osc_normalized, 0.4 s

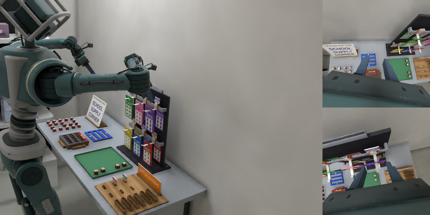R 526 -140 392, 45 0 -89, 0 -100 0, 57. L 443 325 415, 56 -16 -82, -27 -96 0, 40. Base. Camera -289 -1354 866, 56 76 -34, 82 -57 7

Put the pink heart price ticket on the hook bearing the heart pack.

[-0.426, -0.095, -0.377, 0.003, -0.018, -0.007, -0.04, 0.000, 0.000, 0.000, 0.000, 0.000, 0.000, 0.28, 0.000, 0.000, 0.000]
